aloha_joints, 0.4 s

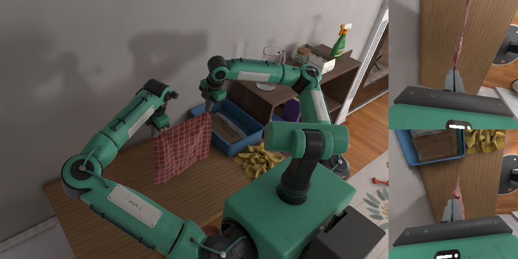R joints 110 40 -89 101 100 -96 -28, 591 -175 349, 15 1 -99, -99 0 -15, 2. L joints 111 29 -91 97 102 -94 -23, 592 91 348, 14 0 -99, -99 1 -14, 2. Torso joints 656. Base. Camera -177 554 1158, 57 -49 -66, -62 -78 4
[1.936, 0.506, -1.584, 1.684, 1.774, -1.638, -0.395, 0.02, 1.921, 0.694, -1.560, 1.760, 1.746, -1.669, -0.497, 0.02, 0.656, 0.000, 0.000, 0.000]

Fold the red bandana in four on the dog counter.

[1.955, 0.533, -1.570, 1.794, 1.878, -1.664, -0.305, 0.02, 1.930, 0.748, -1.537, 1.876, 1.839, -1.719, -0.422, 0.03, 0.657, 0.000, 0.000, 0.000]
